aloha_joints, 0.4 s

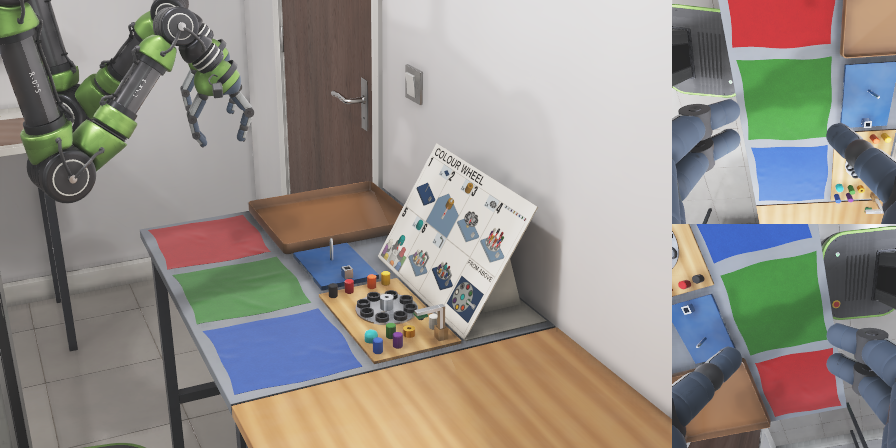R joints -23 2 136 -15 -100 -164, 439 -97 386, 0 1 -100, -100 0 0, 60, tips 0 -39 146, 12 38 146, -12 38 146. L joints -23 2 136 -15 -100 -165, 440 102 384, 0 0 -100, 100 1 0, 61, tips 0 39 145, 12 -38 147, -12 -38 147. Torso joints 810. Base. Camera 287 -1891 972, 19 90 -40, 98 -22 -2
[-0.401, 0.038, 2.371, -0.265, -1.740, -2.871, 0.48, 0.000, 0.039, 0.145, 0.012, -0.038, 0.147, -0.012, -0.038, 0.147, -0.405, 0.041, 2.374, -0.259, -1.747, -2.865, 0.47, 0.000, -0.039, 0.146, 0.012, 0.038, 0.146, -0.012, 0.038, 0.146, 0.810, 0.000, 0.000, 0.000]

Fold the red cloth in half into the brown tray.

[-0.404, 0.040, 2.369, -0.268, -1.740, -2.870, 0.48, 0.000, 0.039, 0.145, 0.012, -0.039, 0.146, -0.012, -0.039, 0.146, -0.401, 0.040, 2.373, -0.256, -1.746, -2.867, 0.48, 0.000, -0.039, 0.146, 0.012, 0.038, 0.147, -0.012, 0.038, 0.147, 0.810, -0.020, 0.104, 0.083]
